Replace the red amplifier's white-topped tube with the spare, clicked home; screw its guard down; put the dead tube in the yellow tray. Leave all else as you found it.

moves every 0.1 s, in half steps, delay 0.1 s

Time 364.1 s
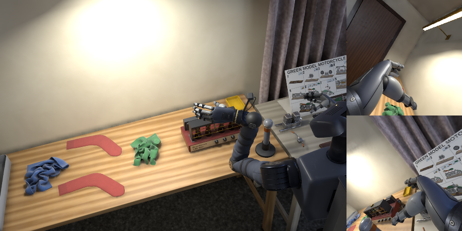C541 R650804602401517499496484599096t515488623i521606624m504606625r487607622l472604602e724843515 L513746545439515578577537552096t515512623i521394624m504394625r487393622l472396602e548828527

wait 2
Ri501500500r500489501l500498501
Ri502500500m501500500r500458494l502476507
Ri502500500m502500500r502437467l506446496
Rm502500500r503451448l507440468
Rl505463455
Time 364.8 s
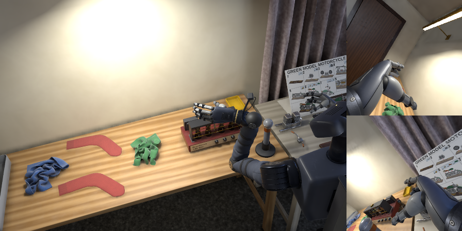C541 R650804602401517499496484599096t515488623i523605624m505606625r488560612l474575609e724843515 L513746545439515578577537552096t515512623i521394624m504394625r487393622l472396602e548828527

Rl501490466
hold
Rr500500498l500502495
R500496500r500501496l501501497 L500496500
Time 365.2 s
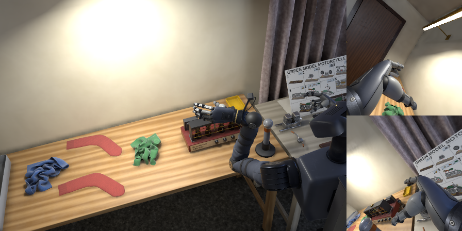C541 R650804602401517499496484599096t515488623i523606624m506606625r490539570l478538563e724843515 L513746545439515578577537552096t515512623i521394624m504394625r487393622l472396602e548828527

R500490500e500490500 L500490500e500490500
R500480500r500500498l500500499e499478498 L500480500e501480497
R500468500r500500499e499468498 L499468498e501470497
R499460498e500460500 L501460497e500460500
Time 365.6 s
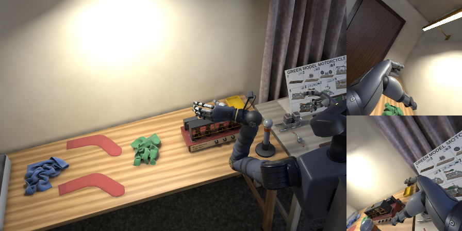C541 R650802602401517499496484599096t515488623i523606624m506606625r490540567l479539560e724841516 L513744546439515578577537552096t515512623i521394624m504394625r487393622l472396602e548825527

R499452498e502456503 L502452499e500452504
R500448500e503454505 L500448500e499446510
R500452500e502458503 L500452500e499452505
R500458500e500460500 L500458500e500458500
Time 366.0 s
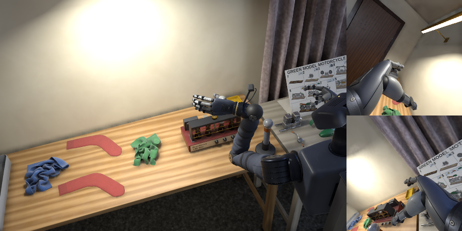C541 R650791602401517499496484599096t515488623i523606624m506606625r490540566l479539560e724831516 L513733545439515578577537552096t515512623i521394624m504394625r487393622l472396602e548815528

R502460499e499460498 L500460500e501460497
R502458499e500458500 L499460498e502460499
R500456500e501458502 L499458498e500458500
R500460500e500460500 L500460500e500460500
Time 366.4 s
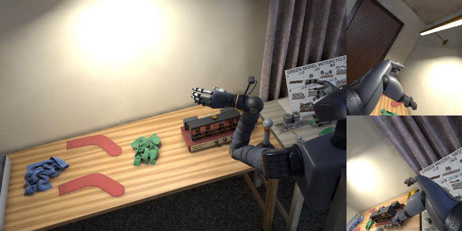C541 R650782602401517499496484599096t515488623i523606624m506606625r490540566l479539560e724822516 L513724545439515578577537552096t515512623i521394624m504394625r487393622l472396602e548806528

R500464500e499462498 L500462500e501464497
R500462500e499460498 L500460500e499462498
R500458500e500458500 L500458500e500458500
R499456498e501458502 L500458500e500458500
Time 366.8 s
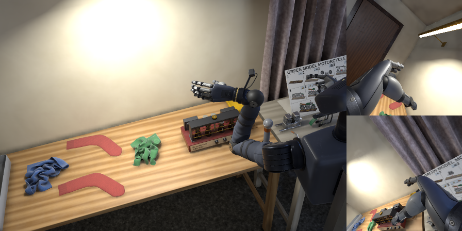C541 R650773602401517499496484599096t515488623i523606624m506606625r490540566l479539560e724813516 L513715546439515578577537552096t515512623i521394624m504394625r487393622l472396602e548797528

R500458500e500458500 L500458500e500458500
R500460500e500458500 L500460500e499460498
R500458500e500460500 L502460499e500460500
R499462498e500462500 L502462499e502462499
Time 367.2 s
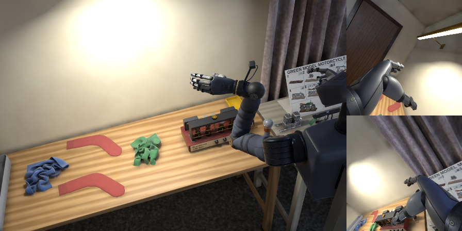C541 R650764602401517499496484599096t515488623i523606624m506606625r490540566l479539560e724804516 L513706546439515578577537552096t515512623i521394624m504394625r487393622l472396602e548788528

R500460500e500460500 L500460500e500460500
R500460500e500460500 L499458498e500460500
R500460500e500460500 L499460498e499460498
R500466500e498462497 L500468500e501468495
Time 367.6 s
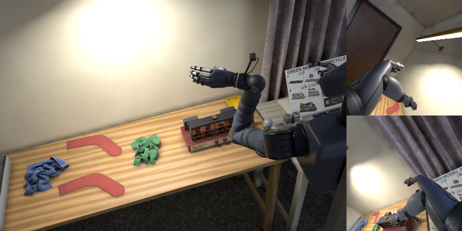C541 R650755602401517499496484599096t515488623i523606624m506606625r490540566l479539560e724795516 L513697545439515578577537552096t515512623i521394624m504394625r487393622l472396602e548779528

R500476500e499468494 L500476500e501478490
R500486500e500482496 L500486500e500488493
hold
hold
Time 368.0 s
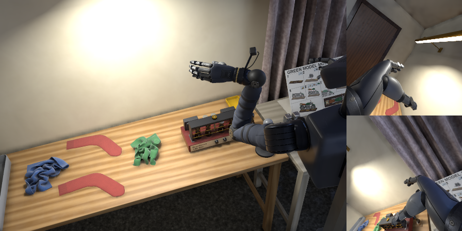C541 R650750602401517499496484599096t515488623i523606624m506606625r490540566l479539560e724789515 L513692545439515578577537552096t515512623i521394624m504394625r487393622l472396602e548774527

hold
B500500504
B500500511
B500500519
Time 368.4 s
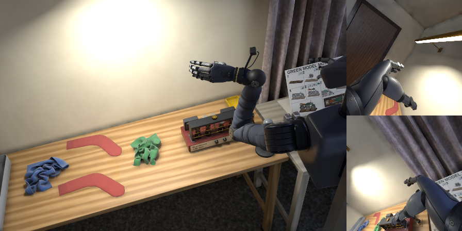C541 R650750602401517498496484599096t515488623i523606624m506606625r490540566l479539560e724789516 L512692545439515578577537553096t515512623i521394624m504394625r487393622l472396602e548774527

B500500527
L496500498 B500500535
R497500499 B500500543
B500500550
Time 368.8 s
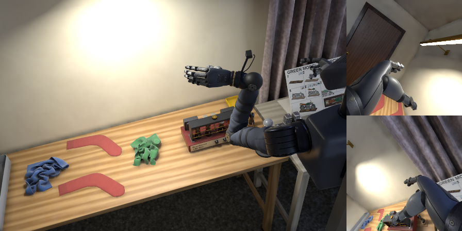C541 R638750603402517491488484598096t515488623i523606624m506606625r490540566l479539560e719789523 L506692536433515573572537558096t515512623i521394624m504394625r487393622l472396602e543774520

B500500556
R497498499 L498500497 B500500562
B500500567
B500500571
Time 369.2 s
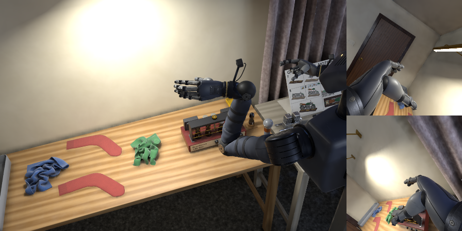C541 R613750602405517474472484595096t515488623i523606624m506606625r490540566l479539560e706789536 L494692513422515561561537570096t515512623i521394624m504394625r487393622l472396602e533774504

R499500498 B500500575
B500500578
B500500580
R499498498 B500500582
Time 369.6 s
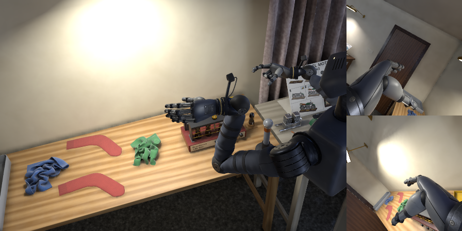C541 R580750594413517454451484586096t515488623i523606624m506606625r490540566l479539560e686789551 L484692480410515541544537582096t515512623i521394624m504394625r487393622l472396602e524774480

L501498497 B500500583
B500500582
B500500581
B500500579
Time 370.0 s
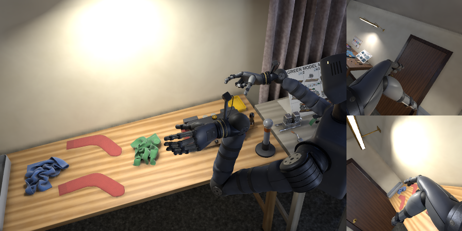C541 R547750576427517433431484571096t515488623i523606624m506606625r490540566l479539560e660789561 L483692442403515518523537590096t515512623i521394624m504394625r487393622l472396602e522773452

B500500576
B500500573
L501500502 B500500569
R503500501 B500500563
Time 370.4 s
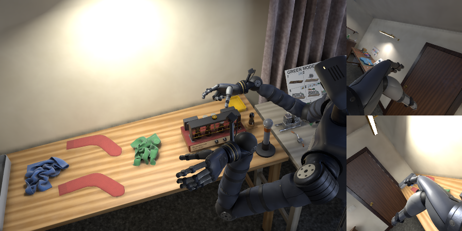C541 R521750553445517418417484553096t515488623i523606624m506606625r490540566l479539560e635789565 L490692407401515495501537593096t515512623i521394624m504394625r487393622l472396602e525773426

B500500557
B500500551
B500500544
R501500502 B500500537
